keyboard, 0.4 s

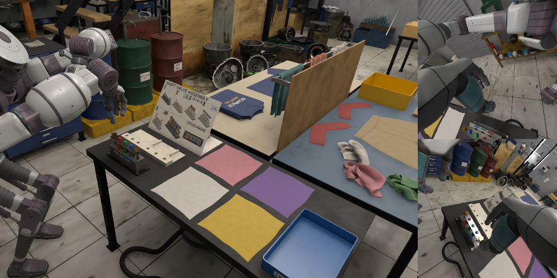R -353 617 1127, 1 100 -1, 12 1 99, 47, tips 21 24 153, 30 92 155, 6 92 154. L -562 617 1214, 0 100 -1, 13 1 99, 47, tips 22 -24 153, 30 -92 154, 6 -92 154. Base. Camera 941, 3 53 85, 100 -5 0

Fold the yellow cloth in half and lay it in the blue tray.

B 7 -70 9.1
